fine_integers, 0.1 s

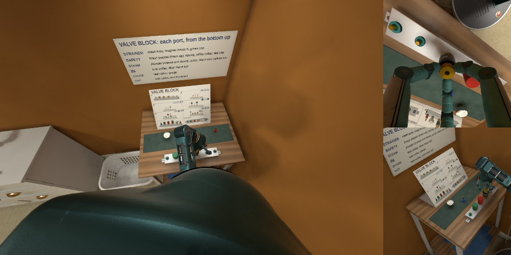R 402 103 107, 0 0 -100, -52 85 0, 27, tips 0 -23 152, 19 11 152, -18 11 152. Base. Head 20 57. Camera 97 24 844, 51 18 -84, 34 -94 0
40153,10278,10678,8528,-30219,-36,2703,0,-2258,15179,1885,1088,15211,-1828,1055,15210,0,0,0,3430,9954

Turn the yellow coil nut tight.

40060,10247,10671,15820,-27116,-28,3162,0,-2494,15172,1943,1106,15194,-2088,1232,15204,7,1,0,3428,9954
